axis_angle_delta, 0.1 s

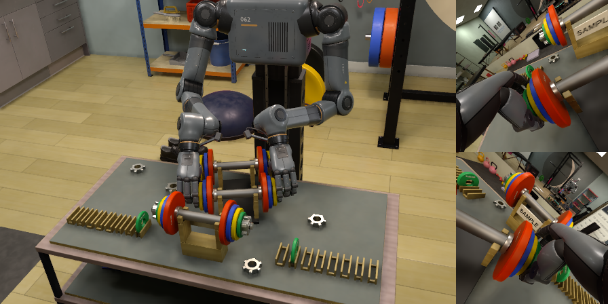R 640 -106 858, 7 3 -100, 98 18 8, 54, tips 17 9 124, 27 89 125, 6 70 123, -15 73 121. L 554 141 861, 6 4 -100, -89 -46 -7, 55, tips 17 -12 124, 28 -92 124, 6 -73 124, -15 -77 121. Base. Camera 1695 380 1727, -80 -28 -53, -29 95 -6

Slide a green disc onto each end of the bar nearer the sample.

right position: 0.0 0.1 0.1; rotation: 0.88 -0.20 0.43 0.1; gripper: 3.9; thumb: 0.2 1.7 -0.1; index: -0.2 -1.4 0.0; middle: 0.0 -0.1 0.1; ring: 0.0 0.0 0.0
left position: 0.0 -0.2 0.1; rotation: -0.67 -0.37 -0.64 0.2; gripper: 3.9; thumb: 0.2 -1.7 -0.2; index: -0.2 1.6 0.0; middle: 0.0 0.1 0.0; ring: 0.0 0.0 0.0
base: 0.0 0.0 0.0
